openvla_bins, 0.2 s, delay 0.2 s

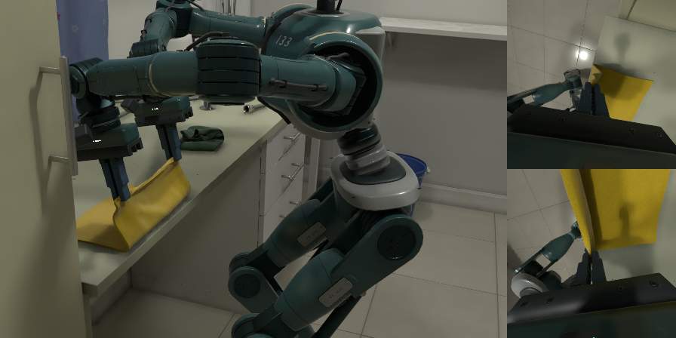R -167 -29 1247, 19 93 30, -92 7 37, 5. L -235 44 1061, 20 94 29, -93 8 37, 4. Base. Camera 1299, 3 -93 -37

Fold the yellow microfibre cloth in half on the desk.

106 138 140 127 131 125 15 107 139 140 126 130 125 0 128 128 128
